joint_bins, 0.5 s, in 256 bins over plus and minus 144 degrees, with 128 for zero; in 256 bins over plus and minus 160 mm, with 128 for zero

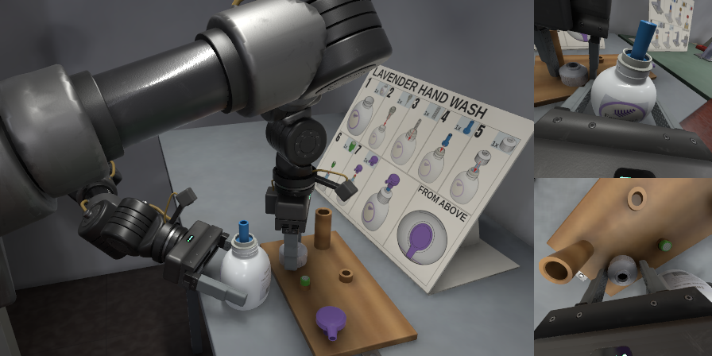R joints 105 9 -123 92 -59 14 -146, 540 -107 31, 0 0 -100, -67 -75 0, 57. L joints 41 14 -94 116 32 -47 -150, 439 -135 38, 62 -74 -26, -77 -64 0, 91. Torso joints 704. Base. Camera 145 -658 500, 48 76 -44, 85 -53 -1

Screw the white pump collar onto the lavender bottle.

128 128 128 128 128 128 128 115 128 128 128 128 128 128 128 190 128 128 128 128
